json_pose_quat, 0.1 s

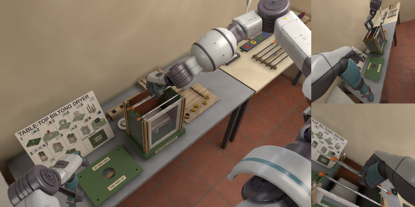R 679 6 309, 10 -1 -99, 99 -2 10, 2, tips 21 44 153, 29 67 154, 6 67 154. L 458 519 426, 0 0 -100, -71 71 0, 119, tips 22 14 152, 30 -130 154, 6 -130 154. Base. Camera 11 572 1241, 50 -43 -75, -65 -76 0
{"right": {"position": [0.679, 0.006, 0.309], "rotation": [0.038, 0.714, 0.698, 0.034], "gripper": 0.002, "thumb": [0.021, 0.044, 0.153], "index": [0.029, 0.067, 0.154], "middle": [0.006, 0.067, 0.154]}, "left": {"position": [0.458, 0.519, 0.426], "rotation": [0.002, 0.384, -0.923, 0.001], "gripper": 0.119, "thumb": [0.022, 0.014, 0.152], "index": [0.030, -0.130, 0.154], "middle": [0.006, -0.130, 0.154]}, "base": [0.000, 0.000, 0.000]}

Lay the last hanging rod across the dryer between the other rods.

{"right": {"position": [0.679, 0.006, 0.290], "rotation": [0.035, 0.714, 0.698, 0.034], "gripper": 0.000, "thumb": [0.021, 0.058, 0.149], "index": [0.029, 0.058, 0.150], "middle": [0.006, 0.062, 0.152]}, "left": {"position": [0.458, 0.519, 0.427]}}
